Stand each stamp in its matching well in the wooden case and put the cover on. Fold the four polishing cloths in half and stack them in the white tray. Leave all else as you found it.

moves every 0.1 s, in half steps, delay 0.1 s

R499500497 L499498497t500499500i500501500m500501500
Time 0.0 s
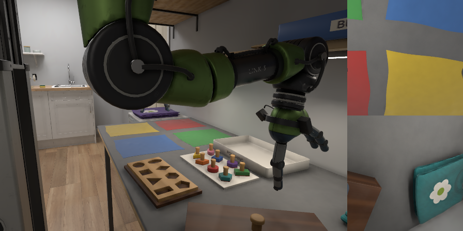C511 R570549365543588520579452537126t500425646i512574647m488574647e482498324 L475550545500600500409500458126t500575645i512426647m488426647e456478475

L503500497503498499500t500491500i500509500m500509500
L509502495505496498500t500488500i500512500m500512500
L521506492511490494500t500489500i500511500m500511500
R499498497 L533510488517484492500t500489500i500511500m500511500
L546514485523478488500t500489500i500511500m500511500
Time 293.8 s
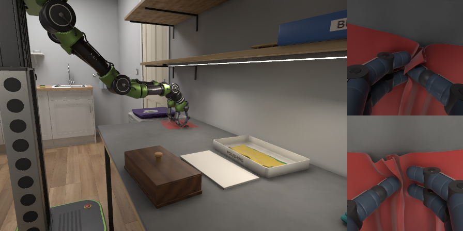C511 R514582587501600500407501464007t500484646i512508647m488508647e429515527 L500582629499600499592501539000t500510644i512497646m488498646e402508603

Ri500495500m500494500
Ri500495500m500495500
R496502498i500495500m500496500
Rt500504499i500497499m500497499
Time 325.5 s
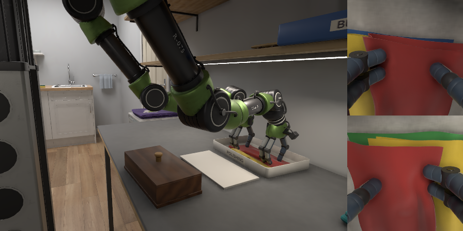C511 R595580444495600498409494459043t500468644i512526645m488530646e516521381 L576580483495600498590505544048t500536645i512472646m488471647e479522455

Rt500509499i500492499m500491499 Lt500492499i500505499m500505499
Rt500501502i500497501m500497501 L498500499t500496500i500503500
Rt500498503i500500502 Lt500499501
Rt500498502m500499501 Lt500501501m500501501
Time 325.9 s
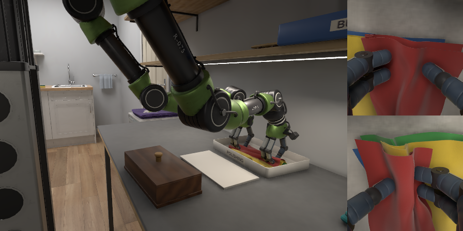C511 R595580444495600498409494459022t500479644i512516645m488520645e516521380 L576580482495600498590505544034t500528644i512477646m488477646e479522455

Rt500498501
Rt500498501i500500501m500500501
hold
Rt500498501i500501501
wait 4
R496500498t500498501i500501501m500501501 L494500498t500502501i500500501m500499501
Rt500491501i500510502m500509501 L493500497t500508501i500492501m500491501
R494500498t500479501i500525502m500522501 L491500496t500518501i500479501m500479501
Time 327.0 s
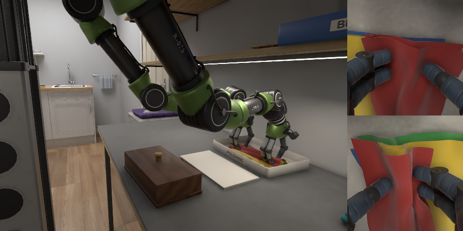C511 R595580444495600498409494459026t500476645i512517646m488521647e516521380 L576580482495600498590505544035t500529645i512477646m488477647e478523455

R493502497501500498500t500472500i500533500m500529500 L491500496t500523500i500472500m500473499
R493502497t500474499i500531498m500524499 L491502496t500521499i500476499m500478499
Rt500479498i500525497m500514499 L490502493501500498500t500519499i500481499m500483499
R494502498t500486498i500512498 L490500493t500512499i500492499m500493499
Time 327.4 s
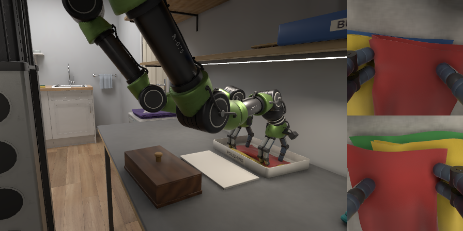C511 R594580443495600498409495459082t500450646i512548647m488548647e515522380 L575580482495600498590505544082t500551645i512451647m488452647e477524454

R494500498t500491499i500502500 L490498493t500508499i500498500
R493498497t500496500i500497501 L491498496t500504500i500502500
R493498497501500498500t500499500i500496501 L491498496t500499500
R493498497t500505501 L491498496t500494501
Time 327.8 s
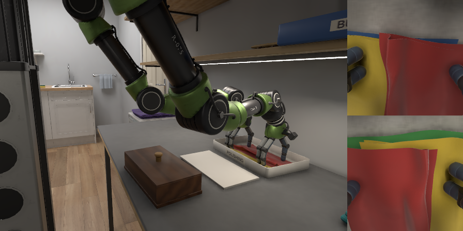C511 R593580443495600498409495459097t500439644i512555646m488551647e515522379 L574580481496600498590504544096t500560644i512447646m488448646e475525454

Rt500507501 L489498495501500498500t500493501
R494498498t500507501 L490498493
R494498498t500506501 L489500495
R493498497501500498500 L491498496
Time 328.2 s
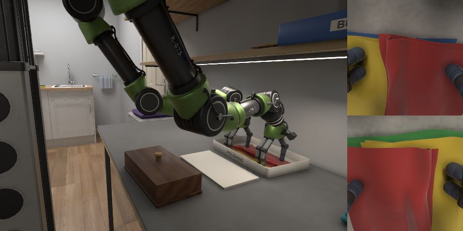C511 R593580443496600498409496459090t500445645i512552646m488551647e514523379 L572580480497600499590503544089t500554645i512448646m488448646e473526453

R493498497t500503500 L491498496t500499500
R493500497 L493492497
Rt500499500 L495484496
R494500498t500499500 L496472498
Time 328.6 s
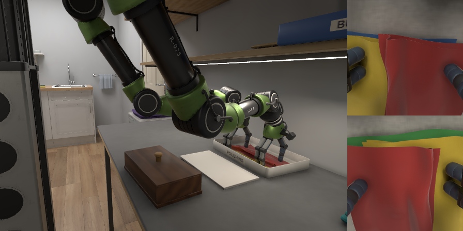C511 R592580443497600499409497459087t500448645i512552646m488551647e513524378 L571579480497600499590503544089t500553645i512448646m488448646e472527453

R494498498t500499500 L498462499
R494490498 L500456500
R496482498 L498452499
R498470499 L498454499
